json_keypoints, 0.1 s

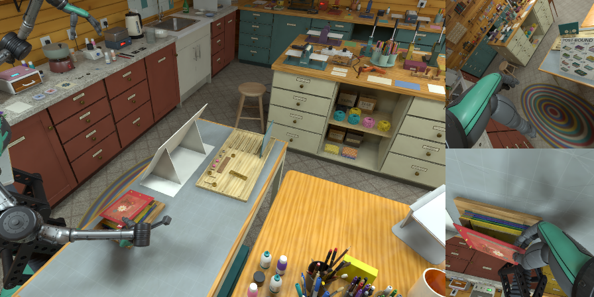R 344 -439 92, -9 99 -10, -10 -11 -99, 5, tips 14 36 125, 24 56 126, 5 56 126, -10 42 56, -22 42 51. L 504 226 585, 0 0 -100, -100 0 0, 96, tips 15 12 123, 21 -106 124, 4 -106 125, -13 -107 122, -28 -104 102. Base. Camera 248 -1204 977, 46 65 -61, 82 -57 1
{"right": {"points": [354.9, -558.2, 104.1, 345.4, -437.9, 104.7, 342.8, -440.7, 79.6], "thumb": [14.2, 35.8, 124.6], "index": [24.1, 56.2, 125.5], "middle": [5.4, 56.3, 125.8], "ring": [-10.4, 42.5, 56.0], "little": [-21.9, 41.5, 51.3]}, "left": {"points": [503.9, 226.0, 704.5, 445.8, 226.3, 584.6, 561.8, 226.5, 584.4], "thumb": [15.0, 12.0, 123.1], "index": [21.1, -105.7, 124.2], "middle": [4.0, -106.2, 125.3], "ring": [-12.5, -106.9, 121.5], "little": [-28.1, -104.4, 102.2]}, "base": [0.0, 0.0, 0.000]}

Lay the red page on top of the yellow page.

{"right": {"points": [355.7, -557.6, 106.3, 346.7, -436.9, 110.6, 343.3, -440.4, 78.6], "thumb": [15.2, 31.8, 124.6], "index": [24.1, 62.2, 125.5], "middle": [5.4, 61.3, 125.8], "ring": [-10.4, 41.5, 57.0], "little": [-21.1, 40.6, 51.9]}, "left": {"points": [504.1, 226.0, 704.4, 446.0, 226.4, 584.5, 562.0, 226.6, 584.4]}, "base": [0.2, 0.0, 0.000]}
